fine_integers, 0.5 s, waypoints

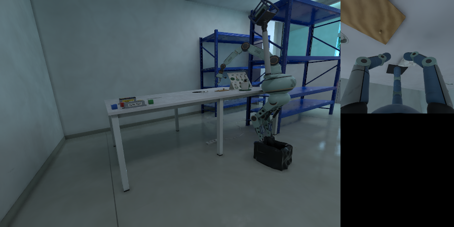R 528 369 870, 29 20 -94, -13 98 17, 34, tips 0 -25 146, 22 12 147, -22 13 146. Base. Camera -1087 1965 947, 88 -43 -22, -45 -89 -7
52836,36865,87023,-1531,28177,2742,3436,0,-2517,14630,2197,1231,14661,-2174,1272,14620,0,0,0

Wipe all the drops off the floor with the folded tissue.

59561,48758,85143,-2160,26519,4227,3473,0,-2596,14631,2203,1241,14656,-2268,1355,14633,2,15,1
